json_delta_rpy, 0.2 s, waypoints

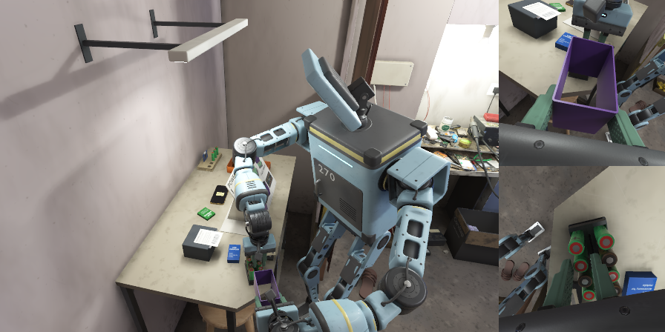R 455 27 69, -1 2 -100, 95 -33 -1, 24. L 530 207 143, -27 -82 -50, -95 32 -1, 59. Base. Camera 833 641 973, -40 -73 -55, -87 49 -1

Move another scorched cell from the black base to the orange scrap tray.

{"right": {"position": {"x": 5.6, "y": -2.6, "z": 20.1}, "rotation": {"roll": -0.1, "pitch": -0.3, "yaw": 0.0}}, "left": {"position": {"x": -0.3, "y": -0.4, "z": -0.1}, "rotation": {"roll": 0.3, "pitch": -0.3, "yaw": -0.5}, "grip": 0.45}, "base": {"forward": -0.1, "left": -0.1, "turn_left": 0.0}}
